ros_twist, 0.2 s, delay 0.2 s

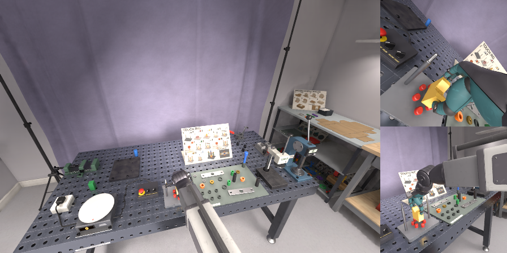R 719 155 953, 11 -9 -99, 99 13 10, 55, tips 15 12 122, 24 82 123, 7 81 123, -8 28 65, -17 31 57. Base. Camera 44 161 1720, 88 -11 -47, -12 -99 0

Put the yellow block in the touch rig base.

twist: {linear: {x: -0.001, y: 0.002, z: -0.011}, angular: {x: 0.00, y: 0.00, z: 0.00}}
gripper: {position: 0.040}
thumb: {thumb_x: 0.000, thumb_y: 0.000, thumb_z: 0.000}
index: {index_x: 0.000, index_y: 0.000, index_z: 0.000}
middle: {middle_x: 0.000, middle_y: 0.000, middle_z: 0.000}
ring: {ring_x: 0.000, ring_y: 0.000, ring_z: 0.000}
little: {little_x: 0.000, little_y: 0.000, little_z: 0.000}
cmd_vel: {linear: {x: 0.000, y: 0.000}, angular: {z: 0.00}}
